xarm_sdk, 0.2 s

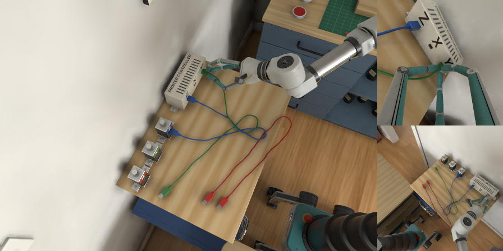R 665 -310 46, 85 -3 -52, 23 -87 43, 11, tips 0 -14 199, 8 5 198, -10 5 198. Camera 453 226 931, 21 -33 -92, -92 -39 -7
arm.set_servo_cartesian([665.4, -309.7, 46.4, 140.7, -47.7, 45.9])
arm.set_gripper_position(51)
arm.move_thumb(0.0, -14.3, 198.7)
arm.move_index(8.0, 4.6, 198.4)
arm.move_middle(-10.4, 5.0, 198.4)

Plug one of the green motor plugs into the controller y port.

arm.set_servo_cartesian([653.4, -299.5, 53.6, 140.2, -47.8, 46.1])
arm.set_gripper_position(140)
arm.move_thumb(0.0, -21.3, 199.7)
arm.move_index(17.8, 10.7, 199.3)
arm.move_middle(-18.2, 10.3, 199.7)
